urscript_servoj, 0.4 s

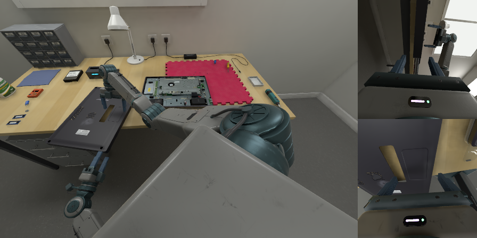R joints 54 2 51 23 -114 61, 735 -198 828, -17 34 -93, -83 -56 -5, 110. L joints -3 -9 96 79 -56 4, 550 9 763, 58 -81 0, 0 0 100, 61. Torso joints 671. Camera 104 -58 1375, 41 -47 -78, -76 -66 0
servoj([0.9464, 0.0430, 0.8913, 0.4033, -1.9958, 1.0717]) # right
rq_move(0) # right
servoj([-0.0583, -0.1575, 1.6841, 1.3784, -0.9687, 0.0617]) # left
rq_move(115) # left
set_torso([0.671])

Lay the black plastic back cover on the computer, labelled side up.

servoj([0.9318, 0.0412, 0.8137, 0.3876, -1.9141, 1.0268]) # right
servoj([-0.0052, -0.1752, 1.6260, 1.3661, -1.0143, 0.0564]) # left
